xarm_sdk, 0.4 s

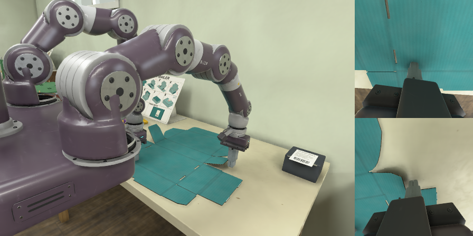R 588 -186 32, 0 0 -100, 9 -100 0, 0. L 359 122 15, 0 0 -100, -10 -100 0, 0. Base. Camera -113 -510 451, 71 63 -32, 67 -74 5
right.set_servo_cartesian([588.4, -186.1, 32.3, 179.9, -0.1, 5.1])
right.set_gripper_position(0)
left.set_servo_cartesian([358.9, 122.3, 14.9, -179.9, 0.1, -5.7])
left.set_gripper_position(0)
base.move(0.0, 0.0, 0.0)

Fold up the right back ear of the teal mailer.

right.set_servo_cartesian([590.5, -184.3, 31.7, 179.9, -0.2, 5.1])
right.set_gripper_position(45)
left.set_servo_cartesian([359.3, 122.3, 8.7, -179.9, 0.2, -5.7])
base.move(0.0, -0.1, 0.0)
